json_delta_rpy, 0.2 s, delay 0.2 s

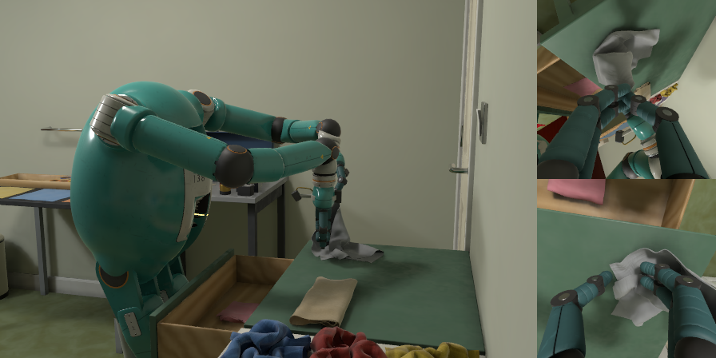R 481 -15 870, -2 4 -100, -18 98 5, 38, tips 0 -28 145, 12 26 147, -12 27 147. L 487 100 960, 18 -66 -73, 83 -30 47, 0, tips 0 2 144, 12 -3 147, -12 0 145. Base. Camera 758 -1509 1299, -27 95 -17, 96 27 -1

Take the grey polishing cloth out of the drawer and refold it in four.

{"right": {"position": {"x": 0.0, "y": 1.3, "z": -0.1}, "rotation": {"roll": 0.0, "pitch": 0.0, "yaw": 0.1}, "grip": 0.28, "thumb": {"thumb_x": 0.0, "thumb_y": 1.1, "thumb_z": 0.0}}}
